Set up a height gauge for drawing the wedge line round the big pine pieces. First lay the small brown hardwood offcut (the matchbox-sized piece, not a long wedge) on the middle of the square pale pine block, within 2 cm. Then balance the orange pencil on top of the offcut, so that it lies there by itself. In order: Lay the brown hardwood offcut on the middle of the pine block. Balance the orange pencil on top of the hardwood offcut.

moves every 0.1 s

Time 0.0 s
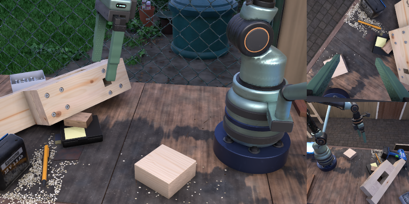C529 R470572407479598496459494591080

R500500500500500500480
R499503504501496500500
R498508511503491501500
R496513517505483502500
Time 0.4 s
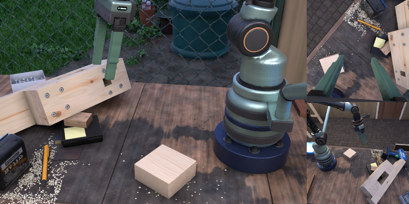C529 R469574409478598497451492587060

R495516521507476502500
R494518523509469503500
R494519524511463504500
R494519524512460504500
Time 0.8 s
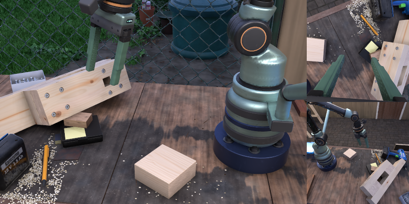C529 R467582418474597499418479554060

R494518523513459504500
R494518521513459503500
R494518520514459503500
R494518519515459503500
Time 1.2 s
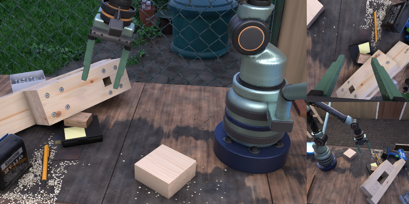C529 R464590427470595502405470495060

R494518518515459503500
R494518517516459502500
R493519517516460502500
R492521517516460501500
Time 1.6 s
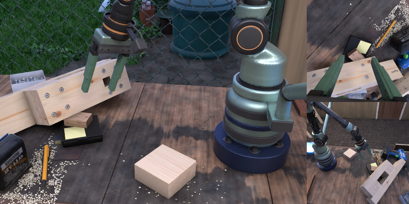C529 R461598433465594505426476438060

R492524517517460501500
R491525516516462500500
R491526515515465499500
R490527513512472499500
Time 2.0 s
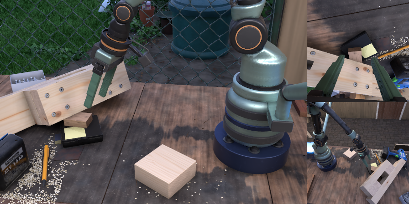C529 R457609439463593507468495405060

R489527510509480500500
R491524507505489500500
R494517504502495500500
R496510503
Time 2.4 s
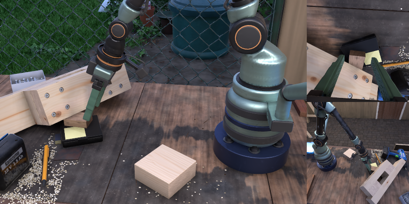C529 R454617442463592508482501402060

R498504501500500500500
hold
hold
R500500500500500500495
R497502501500501500500
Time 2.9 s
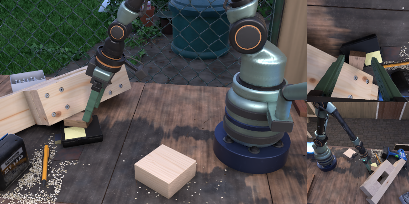C529 R454618442463592508482501402060

R494506502
R492510502499501500500
R492513502499502500500
R493512502
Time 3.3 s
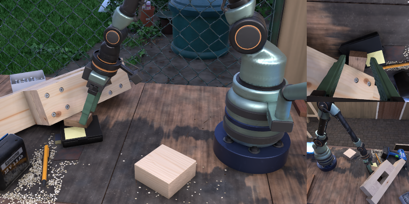C529 R451622443463592508480500402055

R495510501
R497507501
R499505500
R499502500
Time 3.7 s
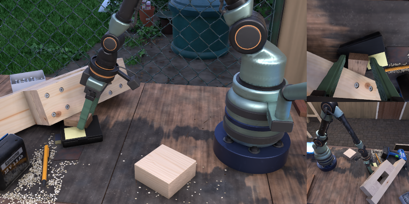C529 R449625443463592508479500402055

hold
hold
R500500500500500500460
R500500500500500500460
R500500500500500500460
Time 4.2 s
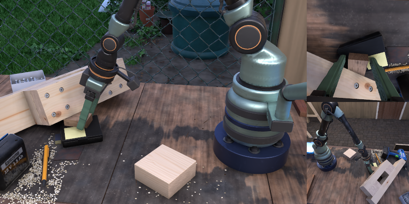C529 R449625443463592508479500402055

R500500500500500500460
R500500500500500500490
R500500500500500500490
R500500500500500500490
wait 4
R504499499
R508497498
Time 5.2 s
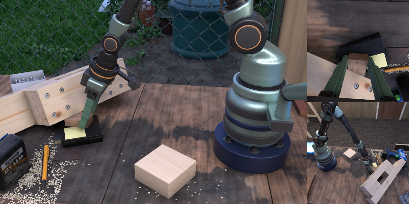C529 R450625443463593508479500402041

R514493495
R519487492
R526483485499500499500
R530480478498499497500
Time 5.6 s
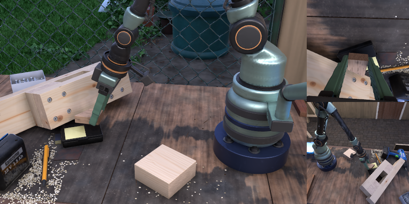C529 R457621439463592507479499402041

R536478471497497492500
R540478465497493487500
R544480460498490480500
R546484457499487476500
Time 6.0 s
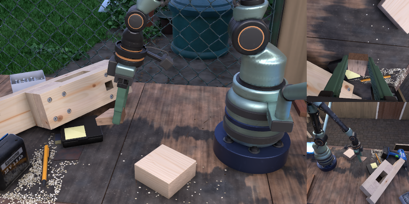C529 R476611424483598501490499401041

R546488455500486475500
R546493456502485476500
R542497460503487481500
R537502467504490487500
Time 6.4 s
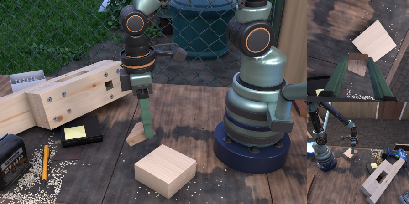C529 R493608405511599503509502400041

R529505477504493492500
R522508484503496496500
R514508490
R508507494
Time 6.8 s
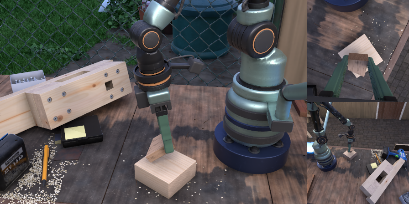C529 R501611398516598507514505401041

R504504499500500500500
hold
R500500500
hold
hold
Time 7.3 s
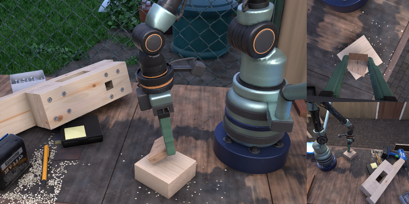C529 R502612397516598507514505401041

hold
R498502498499497500508
R497505497499495501500
R498508497498494501500
R501509499499495501500
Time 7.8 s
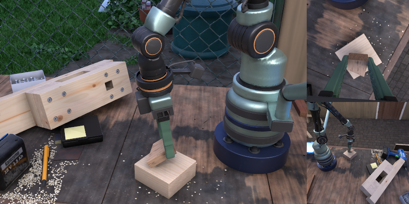C529 R502614396515599507520504402042

R503510500499497501500
R503510501
R504511501500500500508
R505510501
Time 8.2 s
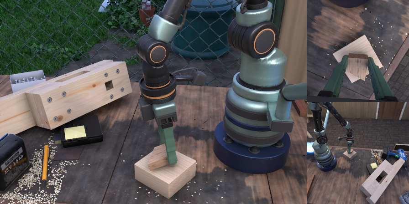C529 R503618397513599506522503403042

R505509501
R503507501
R502505501
R502503501
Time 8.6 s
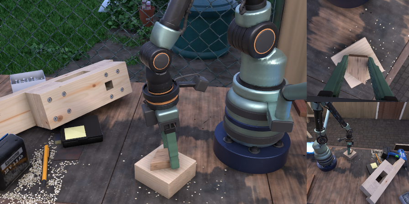C529 R504621397513599506522503403042

R503503499
hold
hold
hold
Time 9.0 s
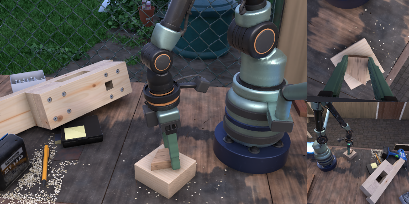C529 R505622397513599506522503403042

R500500500
hold
hold
hold
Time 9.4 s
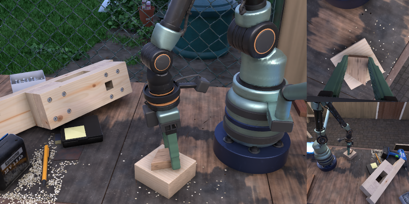C529 R505622397514599507522503403042

hold
R500500500500500500516
hold
hold
hold
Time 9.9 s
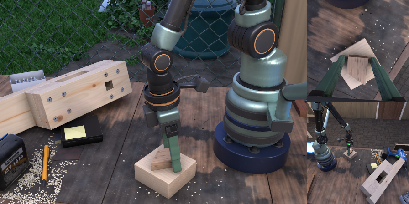C529 R505622397514599507522503403058

hold
hold
R497493500
R493485501
R481481502500505501500
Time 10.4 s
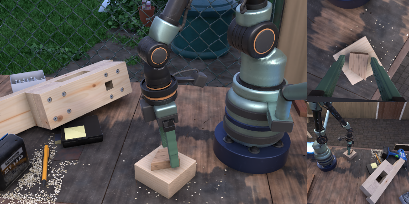C529 R503618397514599506522503402058

R469481503500512502500
R456483503501522503500
R449487504501530505468
R448492504501535506500
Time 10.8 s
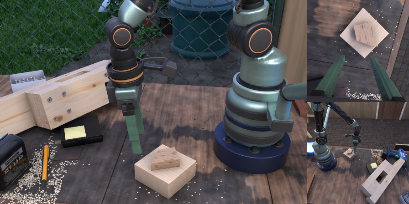C529 R484611400510599503487504401052

R451496504501537507500
R453499503500538507500
R454501503500538508500
R454503503499538507500
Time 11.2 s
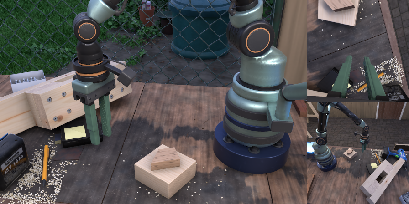C529 R464611402501600500437501422026

R453506504499538507500
R451510505498537506500
R449514505498536505500
R452520504498530503500
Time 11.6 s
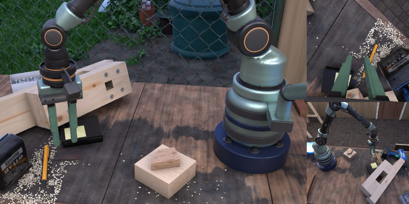C529 R444615404494600499407495464026

R458524504499522502500
R470526503499512501500
R480525502
R490520500
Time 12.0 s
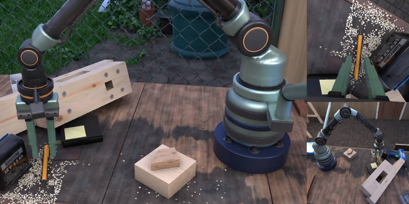C529 R433624406494600499402494479026

R495513500
R499507500500500501500
hold
hold
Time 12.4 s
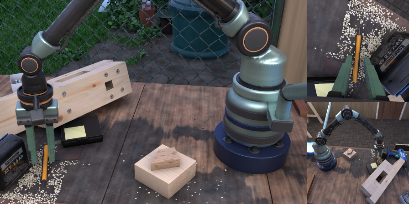C529 R432628406493600499402493479026

hold
R500501500
R500503501
R500505501
R500505501500499500500
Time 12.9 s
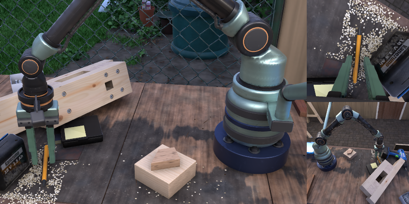C529 R432630406493600499403493479026

R500505500
R500505500
R500505500
R500504500
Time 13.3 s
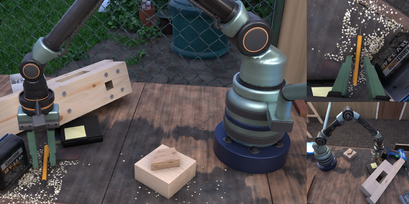C529 R432632406493600499403493478026

R500503500
R500503500
R500503500
R500500500
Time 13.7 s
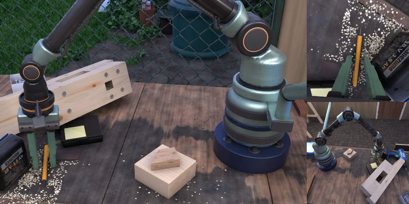C529 R432632406493600499403493478026

hold
hold
hold
hold
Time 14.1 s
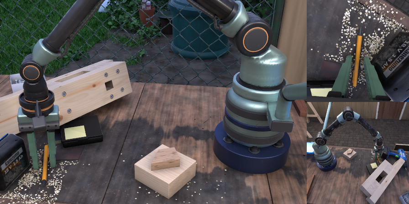C529 R432632406493600499403493478026

hold
R500500500500500500474
hold
hold
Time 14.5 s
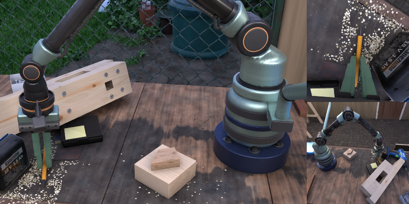C529 R432632406493600499403493478008

hold
hold
hold
hold
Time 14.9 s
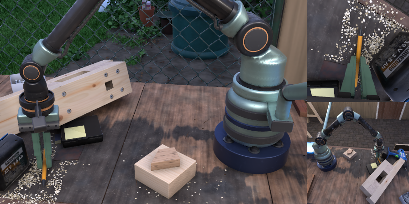C529 R432632406493600499403493478008

R501494500
R503487500
R508478499
R517472497500499499500
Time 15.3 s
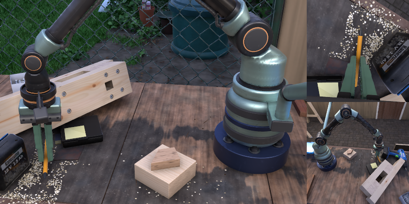C529 R434626406493600499403493478008

R531469495500497498500
R544470494501495497500
R553474492501492496500
R557480491501490494500
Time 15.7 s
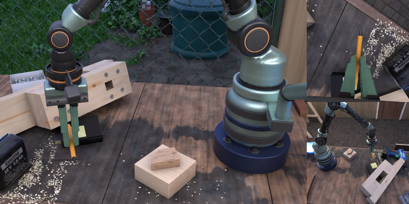C529 R453614402496600499405496469008

R559486491501489494500
R560490492501488494500
R560493492501488494500
R560496492501490495500
